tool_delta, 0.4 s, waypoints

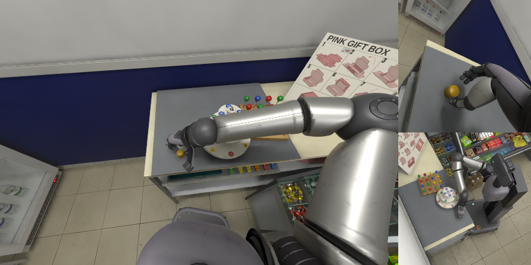R -74 460 229, 0 100 0, -86 0 51, 41, tips 13 13 104, 20 66 106, 5 66 105, -8 33 55. Base. Head 9 56. Camera 513, 0 83 55, 100 0 0

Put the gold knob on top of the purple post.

R499499527500500500491t500505500i500494500m500496500r500500500 B500500500 E498498
